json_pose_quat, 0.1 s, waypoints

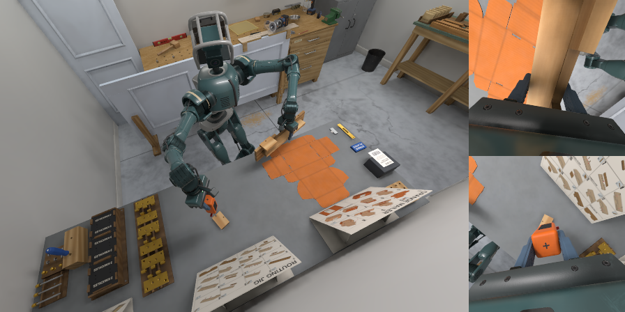R 490 -575 352, 19 9 -98, 50 -87 1, 42. L 500 46 177, 2 0 -100, -98 18 -2, 58. Base. Camera 776 -673 1035, -41 40 -82, 77 63 -8
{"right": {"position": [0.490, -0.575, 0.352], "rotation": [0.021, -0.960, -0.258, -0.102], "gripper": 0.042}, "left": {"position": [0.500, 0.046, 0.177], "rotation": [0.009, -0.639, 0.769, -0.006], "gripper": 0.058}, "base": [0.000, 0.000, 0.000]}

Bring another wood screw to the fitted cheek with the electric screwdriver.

{"right": {"position": [0.489, -0.575, 0.355], "rotation": [0.020, -0.960, -0.258, -0.104], "gripper": 0.032}, "left": {"position": [0.499, 0.047, 0.179], "rotation": [0.006, -0.639, 0.769, -0.006], "gripper": 0.018}, "base": [0.001, 0.015, 0.022]}
